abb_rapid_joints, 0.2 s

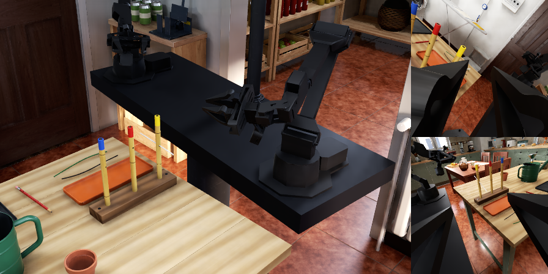R joints 59 -33 156 163 27 7, 211 -165 1055, 39 91 -12, 92 -38 12, 66. L joints -20 -40 157 89 78 84, 275 336 1070, 50 -86 -12, -79 -51 33, 28. Camera 984 1228 1627, -54 -68 -50, -79 61 1
T_ROB_R: MoveAbsJ [59.2,-32.8,156.0,163.5,27.0,6.8], vmax, fine, tool0;
T_ROB_R: g_MoveTo 66.0;
T_ROB_L: MoveAbsJ [-19.9,-40.5,156.7,88.6,77.6,83.6], vmax, fine, tool0;
T_ROB_L: g_MoveTo 28.0;

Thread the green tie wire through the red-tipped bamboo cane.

T_ROB_L: MoveAbsJ [-12.3,-36.6,149.5,83.0,73.7,83.3], vmax, fine, tool0;
T_ROB_L: g_MoveTo 28.1;
